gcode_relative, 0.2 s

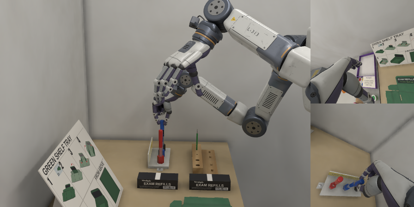R 401 -612 168, 0 0 -100, 67 -74 0, 5, tips 15 32 124, 16 59 126, 6 44 68, -10 42 60, -21 41 54. L 625 -8 452, 0 0 -100, -100 0 0, 96, tips 15 12 123, 21 -106 124, 4 -106 125, -13 -107 122, -28 -104 102. Base. Camera 1090 915 718, -38 -88 -27, -92 40 0

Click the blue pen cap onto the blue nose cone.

T1 G91 G1 X0.5 Y0.5 Z-8.2 A0.0 B0.0 C0.0 S0.0
